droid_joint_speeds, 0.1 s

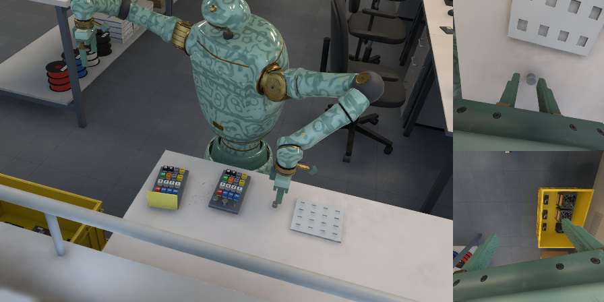R joints 132 80 -90 107 -137 146 -159, 442 -438 994, 0 0 -100, 76 65 0, 110. L joints 31 117 -46 137 104 -60 -14, 313 431 786, 0 0 -100, 89 46 0, 31. Torso joints 177. Base. Camera 1209 927 1817, -59 -49 -65, -68 73 7

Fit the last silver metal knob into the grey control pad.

[0.01, 0.01, 0.00, 0.02, 0.00, 0.01, -0.01, 0.00, -0.04, -0.08, 0.12, -0.04, 0.06, -0.07, 0.03, 0.72, 0.000, 0.000, 0.000, 0.00]
